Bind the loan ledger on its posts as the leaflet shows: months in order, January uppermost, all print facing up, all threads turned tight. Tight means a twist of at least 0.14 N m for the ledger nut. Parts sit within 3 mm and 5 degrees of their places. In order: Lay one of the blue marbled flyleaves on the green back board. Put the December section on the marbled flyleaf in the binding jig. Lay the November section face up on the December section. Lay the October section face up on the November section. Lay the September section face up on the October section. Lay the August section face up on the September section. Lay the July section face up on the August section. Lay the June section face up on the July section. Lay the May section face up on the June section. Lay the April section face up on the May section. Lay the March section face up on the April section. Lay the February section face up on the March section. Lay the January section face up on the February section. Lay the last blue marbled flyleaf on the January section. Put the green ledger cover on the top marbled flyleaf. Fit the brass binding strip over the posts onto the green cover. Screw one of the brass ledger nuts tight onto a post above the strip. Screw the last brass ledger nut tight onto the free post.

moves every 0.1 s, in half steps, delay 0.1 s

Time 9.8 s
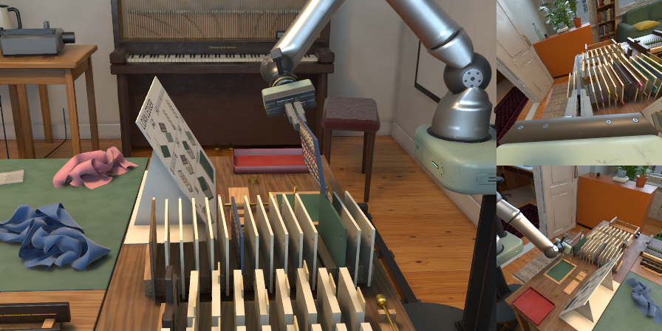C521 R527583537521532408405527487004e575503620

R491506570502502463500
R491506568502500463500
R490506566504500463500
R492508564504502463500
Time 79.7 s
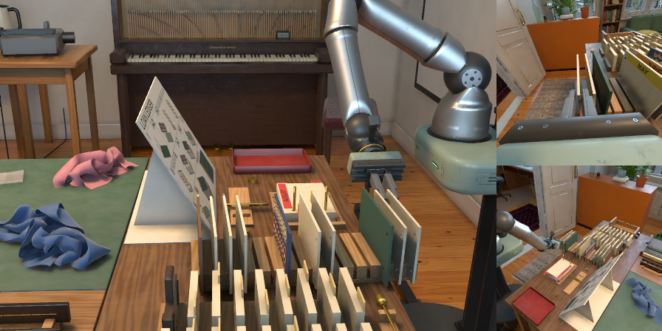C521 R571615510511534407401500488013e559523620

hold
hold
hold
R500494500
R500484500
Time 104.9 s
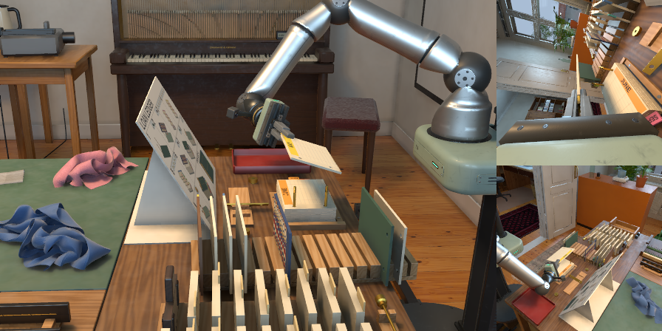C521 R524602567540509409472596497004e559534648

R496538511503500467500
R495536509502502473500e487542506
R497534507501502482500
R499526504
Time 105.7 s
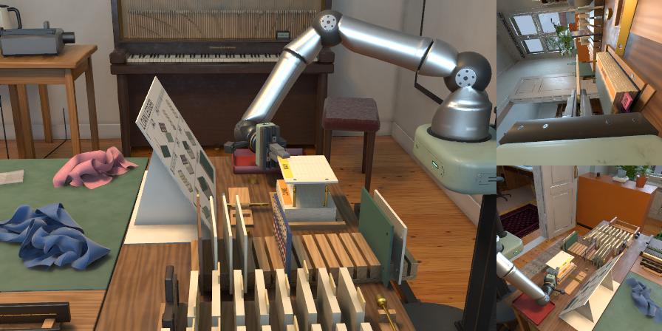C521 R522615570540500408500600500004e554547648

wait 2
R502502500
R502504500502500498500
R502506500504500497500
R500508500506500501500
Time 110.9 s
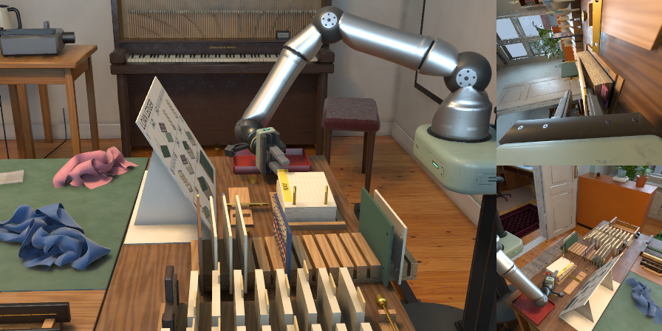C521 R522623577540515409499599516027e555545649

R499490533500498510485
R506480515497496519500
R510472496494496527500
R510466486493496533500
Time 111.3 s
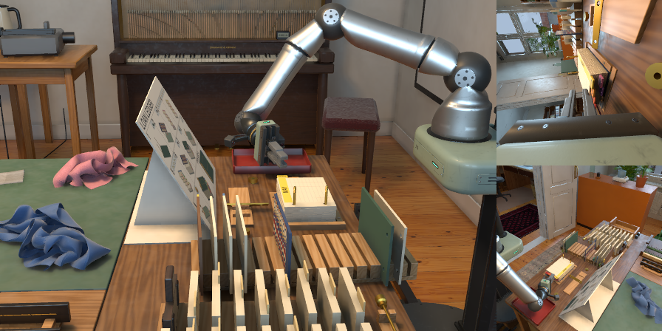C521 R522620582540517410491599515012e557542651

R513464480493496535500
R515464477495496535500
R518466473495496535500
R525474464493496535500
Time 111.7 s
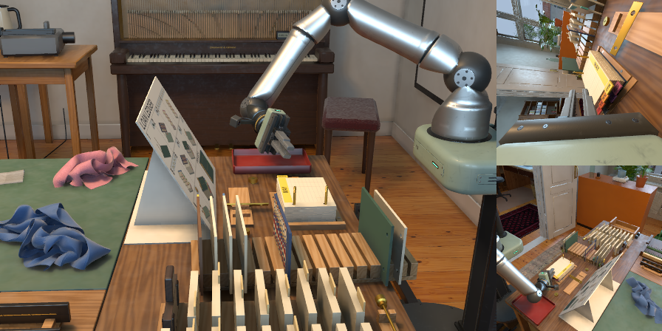C521 R525612578536524410462592509012e562530652

R533482450493496535500
R541488441493496535500e516472501
R544492434493496535500e514478502
R544494434493496535500
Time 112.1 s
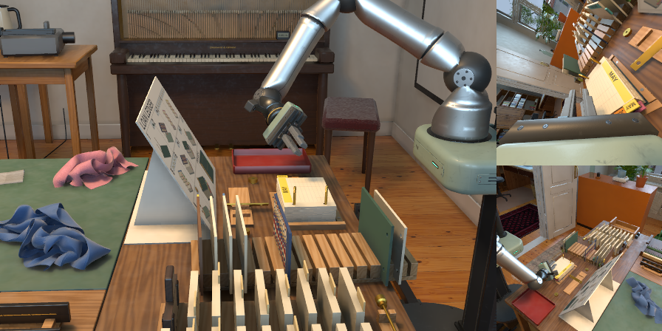C521 R532608568533528410440580504012e565524652

R546494432493496535500
R546494434493496535500
R544494434495496535500
R544494432495496535500
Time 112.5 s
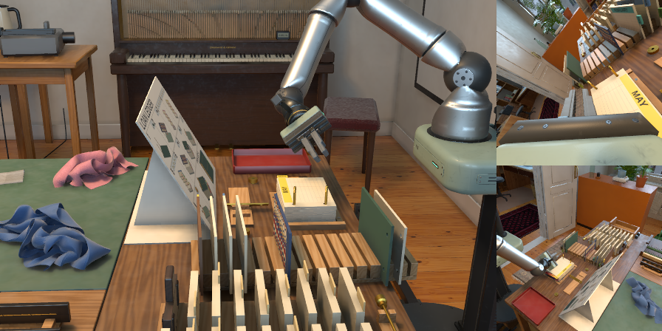C521 R544607551526532409418558497012e568520650

R544496434493496535500
R543500439493496535500e486532516
R539506441493496535500
R538512443493496535500
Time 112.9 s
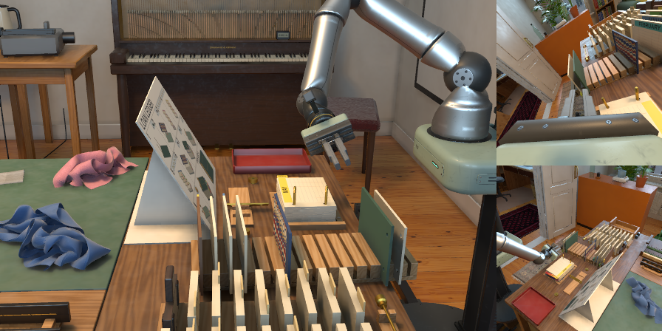C521 R554606536520535408406533492012e565527653

R538516443493496533500
R534516448493498532500
R528512457496498527500
R520508471497498521500
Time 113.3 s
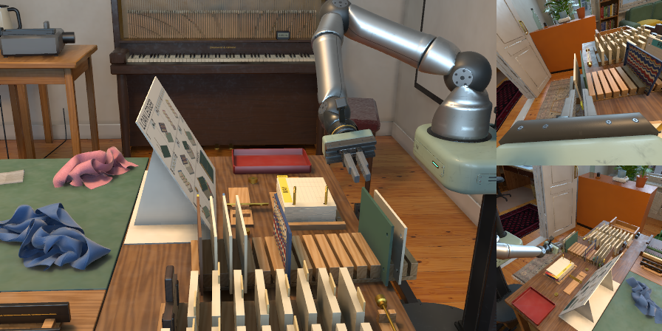C521 R561609525514534407401510489012e559544658

R511504482
R503502495499500504500
hold
R500500500
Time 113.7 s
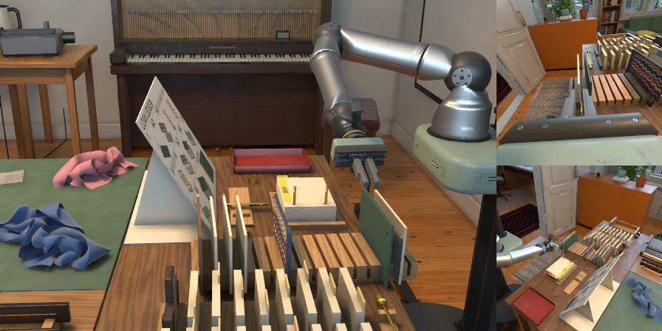C521 R564610521512534407401499487012e557558660

hold
R501502496
R500504490500500498500
R501508480
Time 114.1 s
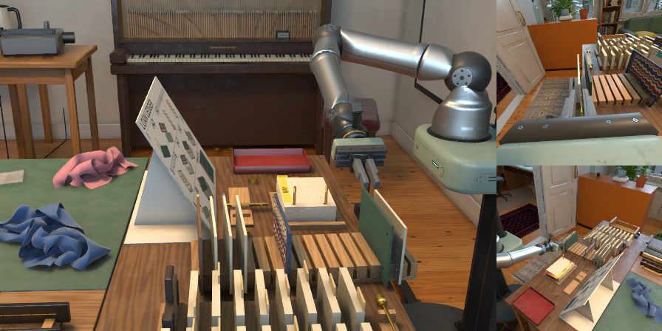C521 R564611520512534407401500488012e556559659

R503512469502500498500
R503512465
R503512467
R504510471
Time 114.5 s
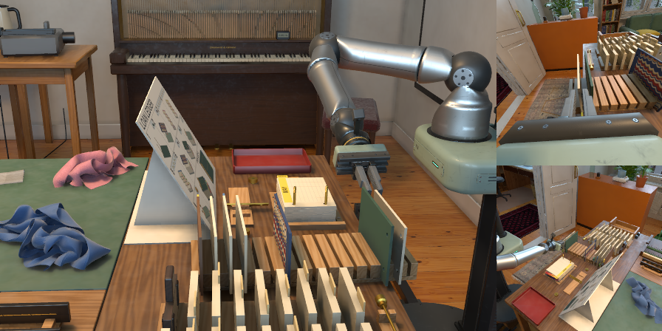C521 R564613514512535407401501487012e553564655

R502506477
R502504488
hold
hold
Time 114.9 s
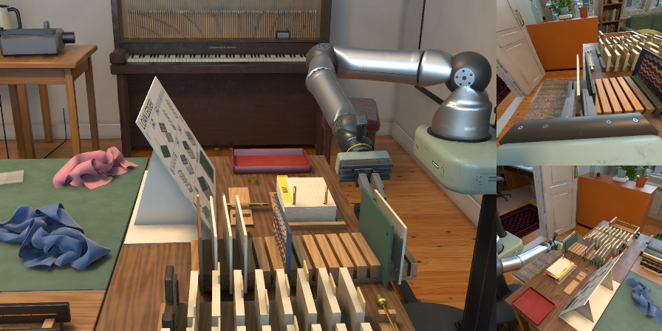C521 R565615509512535407401501487012e551571651

hold
R500500500500500500488
hold
hold
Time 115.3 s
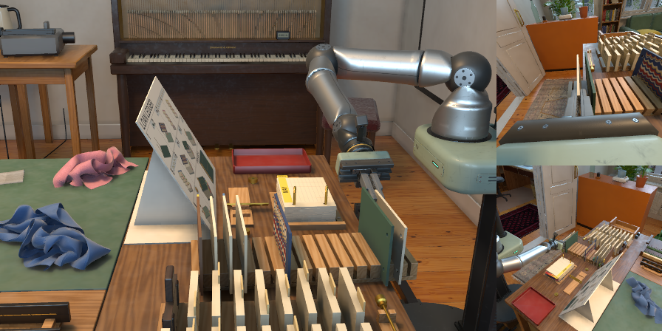C521 R565615509512535407401501487004e551571651

hold
R500496500
R500486500
R501466504
R500446510
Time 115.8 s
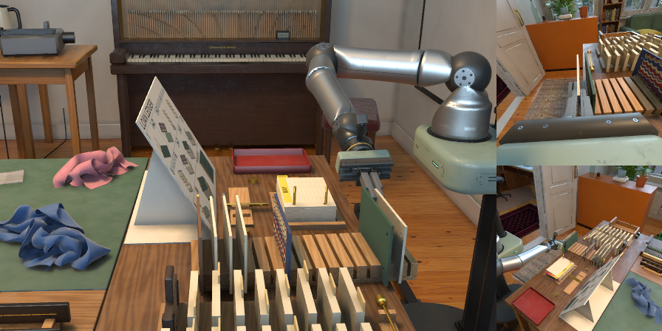C521 R565612509512535407401501488004e552567651

R498432525
R494424539498500500500
R494418552
R493416556
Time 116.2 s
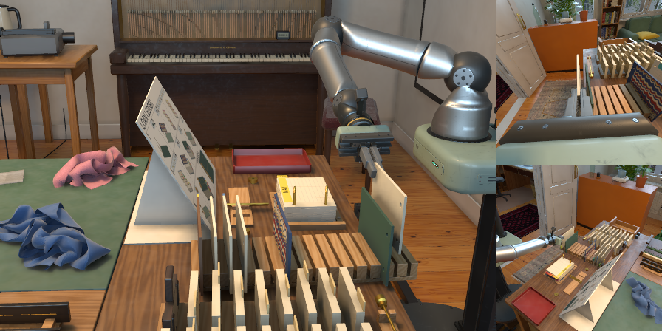C521 R564599515512535407401501488004e556548655

R489430558499500494500
R481450562500500486500
R473472563502500477500
R470490564503500469500
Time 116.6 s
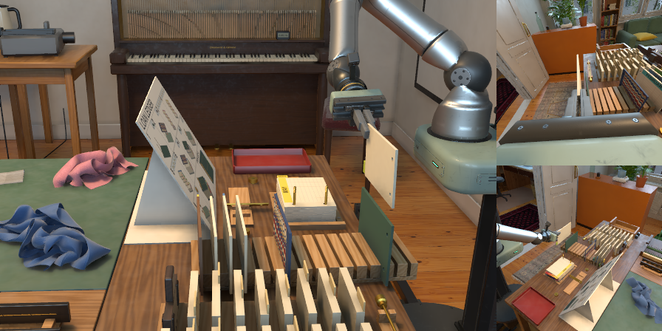C521 R562584528513534407401506488004e575514656

R466502566503502465500
R462508567502502463500
R462508567502500463500
R464508564504500463500
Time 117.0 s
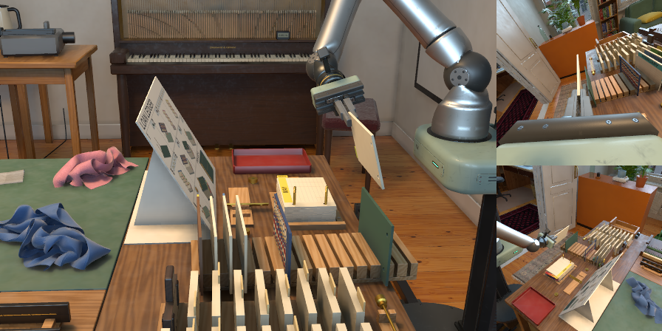C521 R553583545522531408407535489004e582506654

R464508564504502463500
R463508562502502463500
R464512556502500463500
R466520542502500463500e471536511
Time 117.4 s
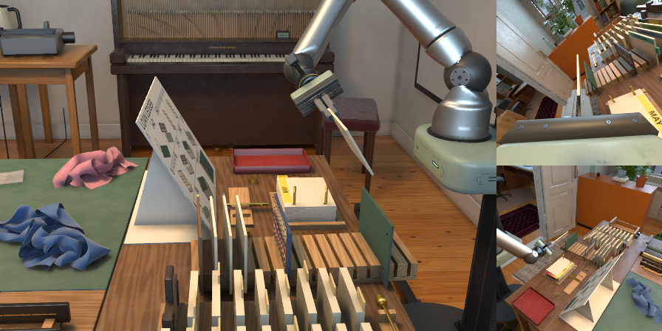C521 R545585559530526408420560491004e579509655

R468528527502502463500e465544508
R468534517504502463500e460546500
R469538511505500465500
R469540511503500465500
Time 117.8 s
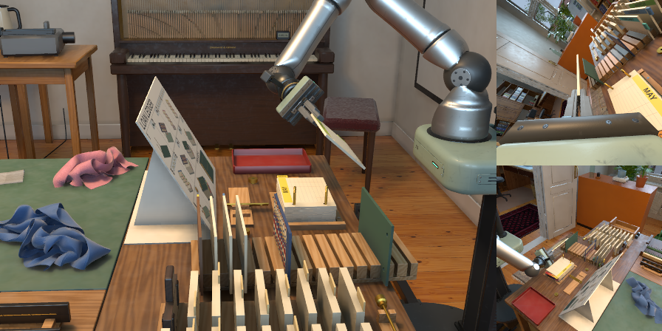C521 R539590565535520409438578494004e573517656

R469538511502502463500
R469538509504502463500
R469538509504502463500
R469538511502502463500
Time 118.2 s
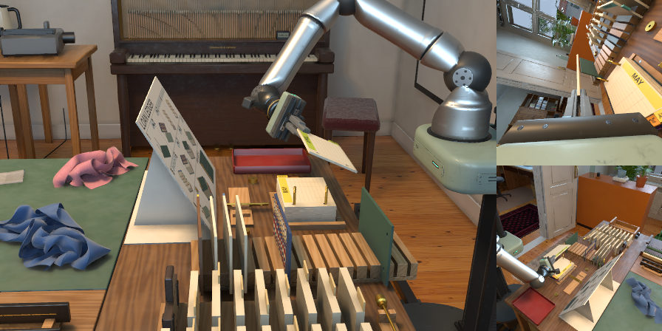C521 R531600567540511409466594497004e562531653

R469538511503502465500
R469538509503502465500
R475538508501502469500
R481536505503502479500
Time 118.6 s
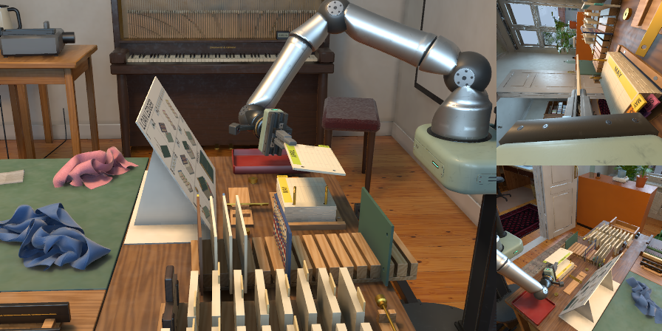C521 R525607569541503409490599499004e557541652

R488530504502500488500
R496520501
R500512500
hold
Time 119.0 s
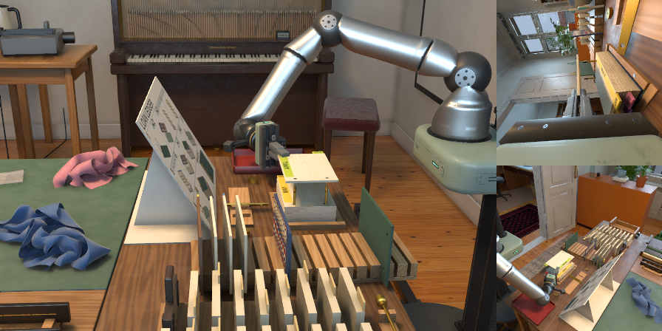C521 R522614570541500409501600500004e554548650

hold
hold
R500506500502500500500
R500514500504500501500
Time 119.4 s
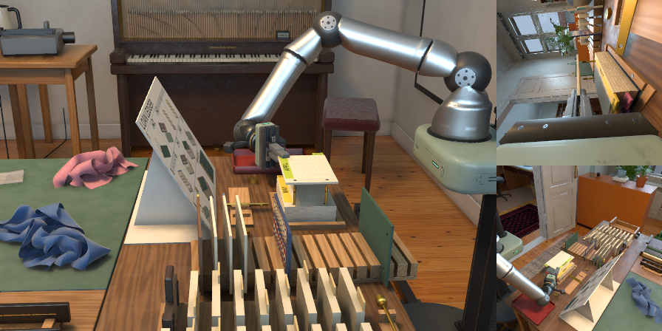C521 R522615570541501409501600501004e554548650

R500516500506500501500
R502516500508500501500e500500500
R504512499506500501500
R504508499504500499500
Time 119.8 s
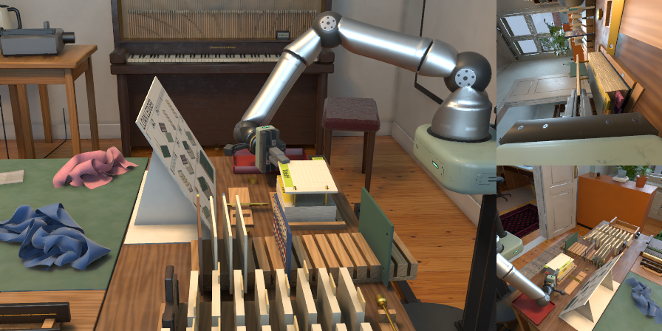C521 R523618570540506409500600506004e554548650

R498508500504500499500
R492510499506500501500
R494516499512500500500
R502516498512500500500
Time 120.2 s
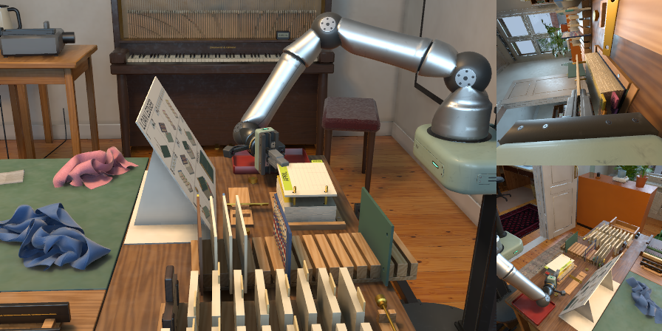C521 R522621570541510409500599510004e554548648

R504510499506502501500
hold
hold
hold
R500500500500500500517
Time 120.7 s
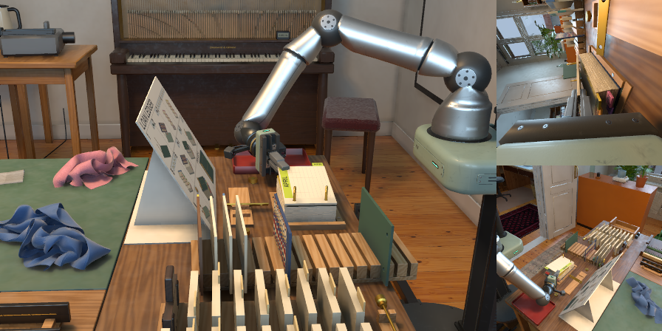C521 R522622570540512409499599513004e554547648

hold
hold
hold
R499500504
R498500512
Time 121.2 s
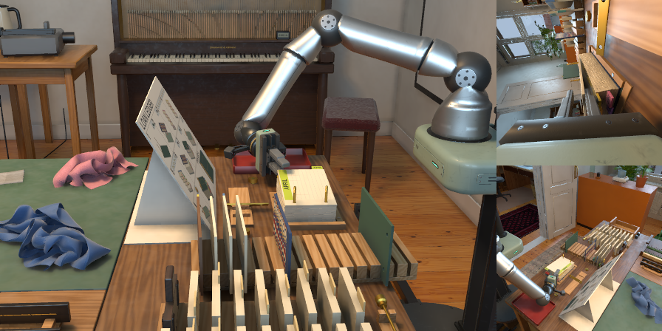C521 R522622570540513409499599513021e554547648

R498500525
R496500537
R494492537501498504500
R492482526500496510500
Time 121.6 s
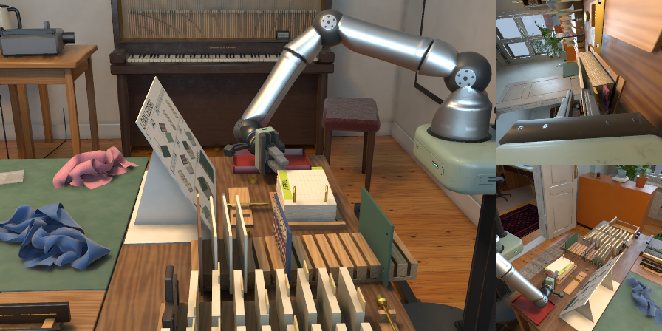C521 R522622575540513409499599513021e555547650

R491470507499496520492
R490458487498494529500
R490450475499492533500
R489448471499492535500
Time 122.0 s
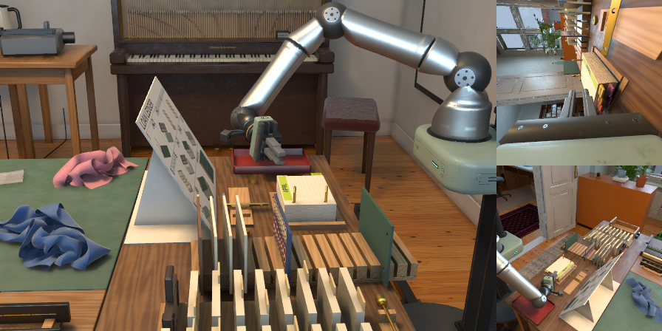C521 R520616577541518410484598513013e557541650

R489450469497492535500e515460492
R488452461497492535500
R484462448497494535500
R481476430497494535500
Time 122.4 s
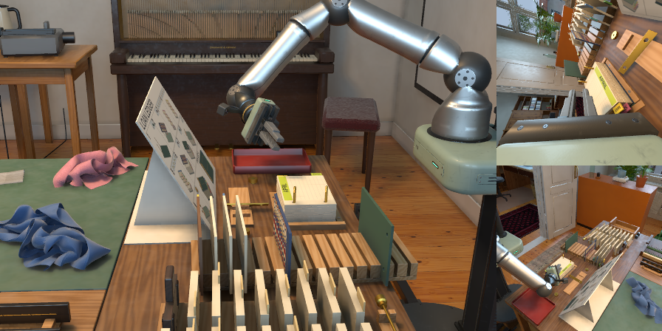C521 R517603568539529413455589509013e560530646

R477488417499492535500
R475494409499492535500
R475496405497494535500
R473496405497494533500
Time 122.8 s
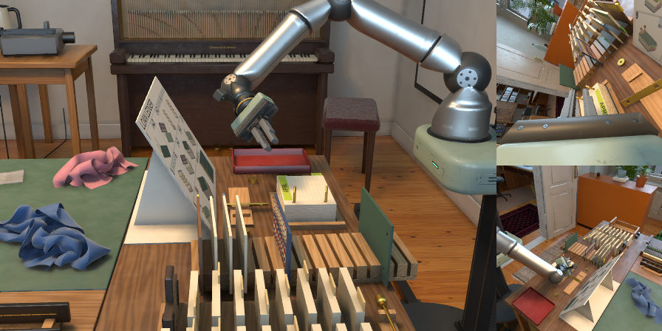C521 R512601549536538415432573504013e557529634

R475494405499494535500
R475494403499494535500e490508447
R473496405497494535500
R471498407497494535500
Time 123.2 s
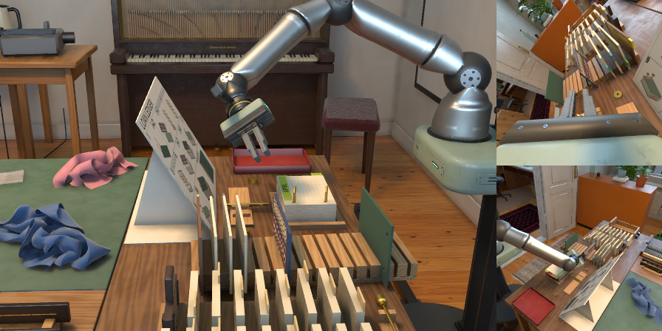C521 R506599528529545416415553499013e554532622

R468500410499494535500
R460506415499494533500
R453512420499494533500
R451514423497496533500
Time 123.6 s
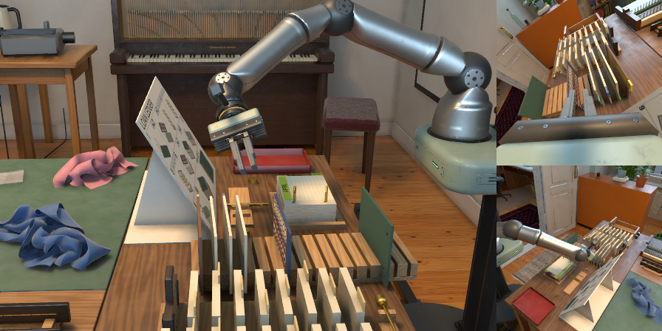C521 R498600508522551417405529493013e552539606

R450516425497496531500
R450518429498494529500
R458514440500496524500
R471508460499498518500
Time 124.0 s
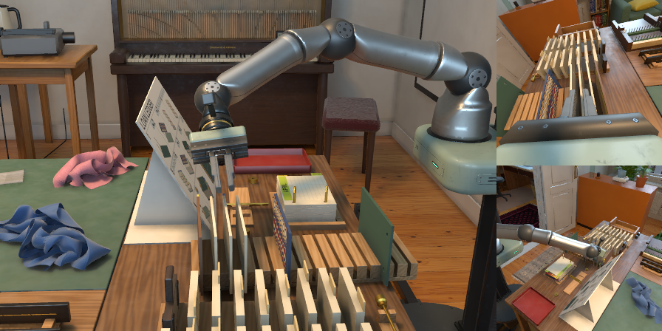C521 R487603491514554417401507488013e551552589

R485504480500500510500
R493502493
hold
hold
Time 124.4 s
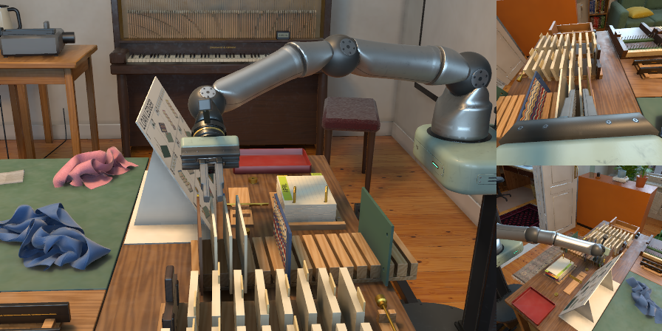C521 R484604487511555417401500488013e552555586

R500500500
R500504498
R498512498
R500524500
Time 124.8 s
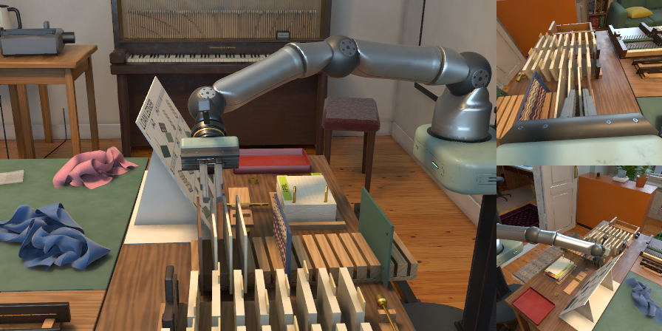C521 R484605487510554417401500488013e552556586

R500534500
R500534500
R500526498
R500514500
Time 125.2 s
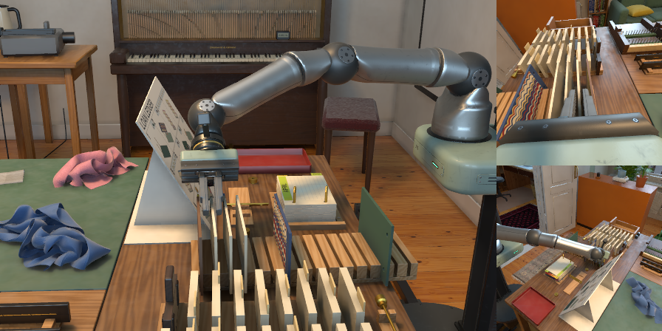C521 R484611487510554417401500488013e551560585

R500508500
hold
hold
R500498500500500500487
hold
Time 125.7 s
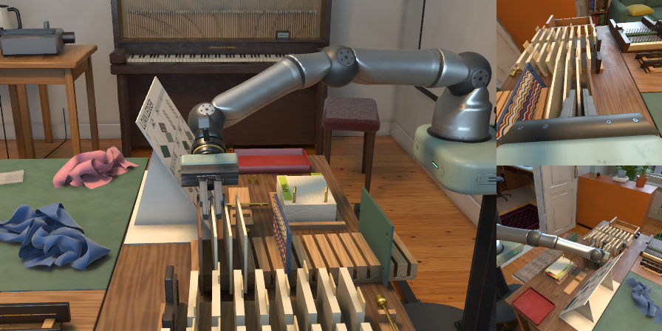C521 R484613487510554417401500488013e551561585

R500500500
hold
R500498500
R500490500
R500478502
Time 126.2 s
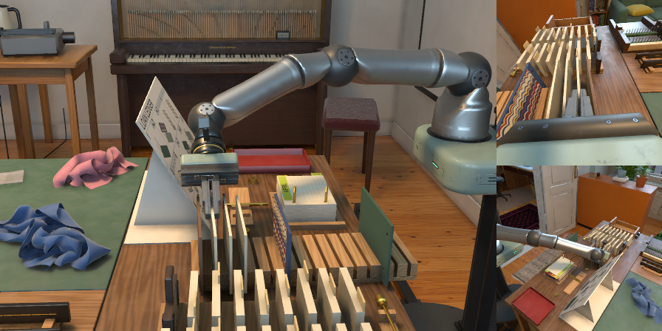C521 R484612487510554417401500488004e551560585

R499458508
R499438516
R497424531
R493420548
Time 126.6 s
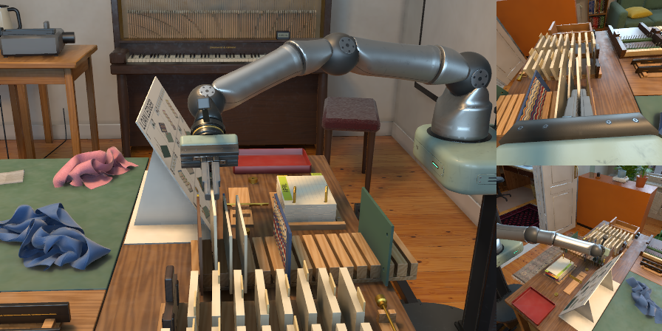C521 R484599491510555417401500488004e552551589

R493418556
R497422559500498498500
R506438564501500492500
R515458569501500482500e502464554
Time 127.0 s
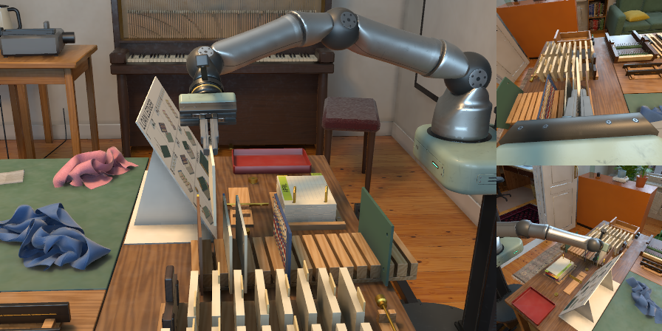C521 R483583504512554417401503488004e553538599

R525480571502500473500
R532500572503500467500
R538506573502500463500
R538506575504500463500
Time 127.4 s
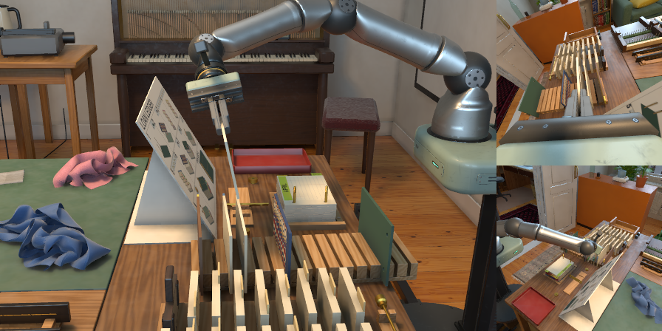C521 R490581520524552418404527489004e554533611

R536504575504500463500
R538506575502500463500
R538508575502500461500
R536508571504500461500
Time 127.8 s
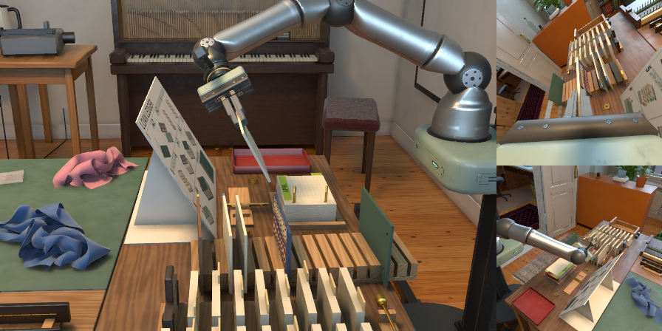C521 R498582537537545419416553491004e555530622

R533516558504500463500
R533526545502500463500
R531534532502500463500
R528540522504500463500
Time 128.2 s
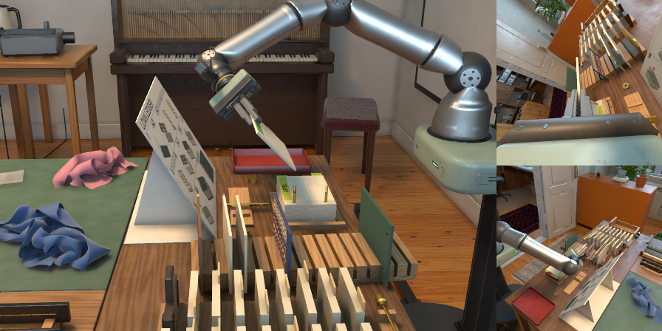C521 R506587548548535420434575493004e554533628

R529542516504500463500
R529542518502502463500e489536518
R527542520502502463500e489538520
R527542518504500463500
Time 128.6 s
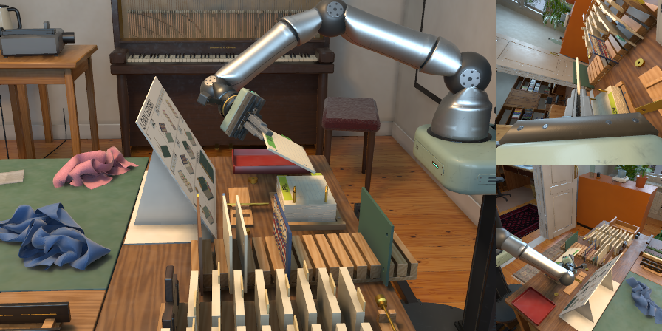C521 R512597552556522420458591496004e552540631

R527540516504500463500
R527542516502500463500
R527542516503500465500
R525540516503502467500
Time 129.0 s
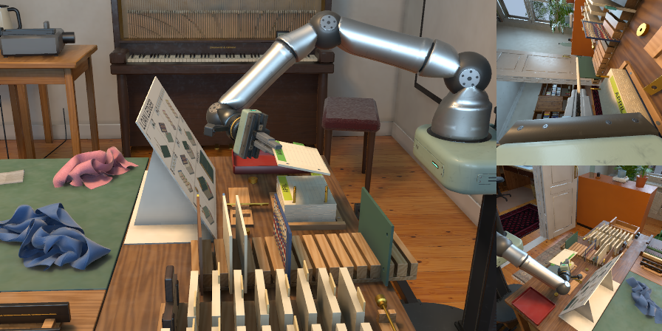C521 R518606555560507420485599498004e549549633

R518538513502502475500
R511536508501500484500
R507528503501500492500
R502516502
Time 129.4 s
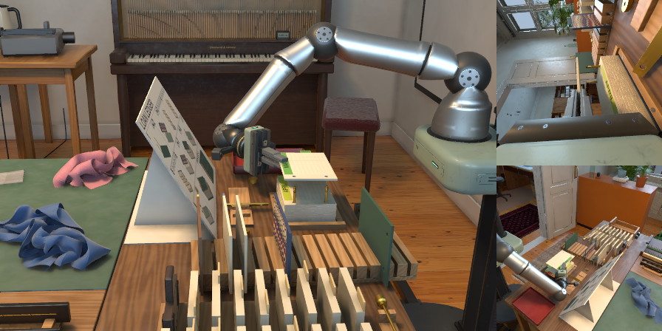C521 R521614557560500420499600500004e548555634

hold
R500502500
hold
hold
R500502500502498498500
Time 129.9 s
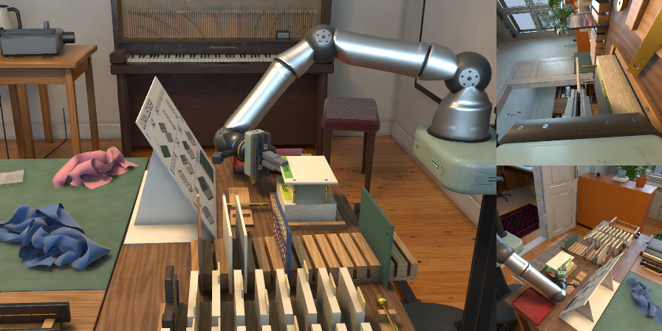C521 R521615558559500420499600500004e548556634

R502504500
R502508500506500497500
R500508500510502498500
R500508498514500502500
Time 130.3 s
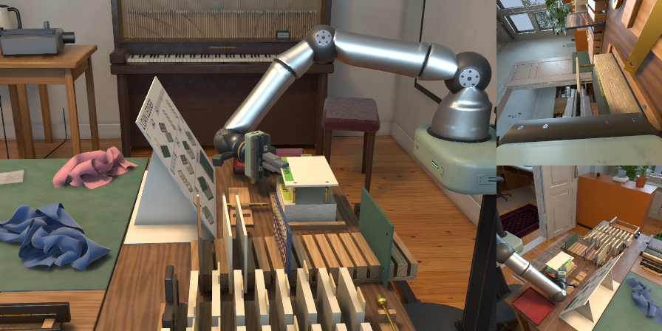C521 R521616558560503420501600504004e548555634

R502512498518500501500
R504510499516500499500
R504506499510500500500
R498508500508498501500
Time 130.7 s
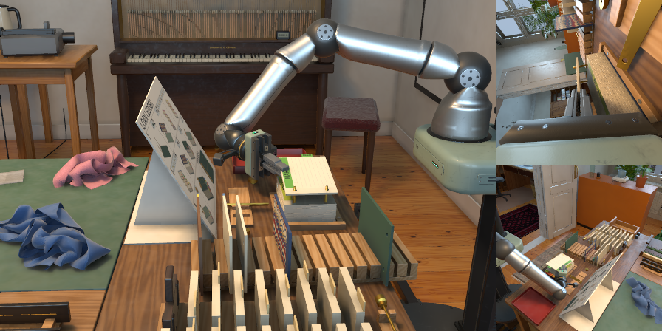C521 R522618557559511420500599514004e549552632

R492510499512498500500
R496506499512500502500
R502506500512500502500
R502506500
